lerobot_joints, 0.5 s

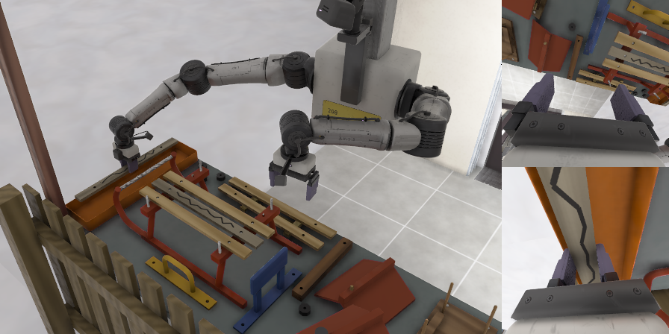R joints 71 70 -97 49 -78 67 -15, 457 -719 88, 0 0 -100, 14 99 0, 35. L joints 110 16 -95 70 108 -97 54, 599 63 436, 0 0 -100, 0 -100 0, 94. Torso joints 339. Base. Camera 1506 543 1298, -65 -44 -62, -55 84 -2
{"right_j1.pos": 71.0, "right_j2.pos": 69.7, "right_j3.pos": -96.9, "right_j4.pos": 49.0, "right_j5.pos": -78.1, "right_j6.pos": 67.2, "right_j7.pos": -14.8, "right_grip.pos": 37, "left_j1.pos": 110.0, "left_j2.pos": 16.0, "left_j3.pos": -95.1, "left_j4.pos": 70.1, "left_j5.pos": 107.9, "left_j6.pos": -96.9, "left_j7.pos": 54.4, "left_grip.pos": 100, "t1.pos": 338.8, "forward.pos": 0.0, "left.pos": 0.0, "turn_left.pos": 0.0}

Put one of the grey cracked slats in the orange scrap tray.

{"right_j1.pos": 68.0, "right_j2.pos": 67.8, "right_j3.pos": -96.6, "right_j4.pos": 46.1, "right_j5.pos": -76.4, "right_j6.pos": 65.0, "right_j7.pos": -16.4, "right_grip.pos": 26, "left_j1.pos": 110.0, "left_j2.pos": 16.0, "left_j3.pos": -95.1, "left_j4.pos": 70.1, "left_j5.pos": 107.9, "left_j6.pos": -96.9, "left_j7.pos": 54.4, "left_grip.pos": 100, "t1.pos": 338.8, "forward.pos": 0.0, "left.pos": 0.0, "turn_left.pos": 0.0}
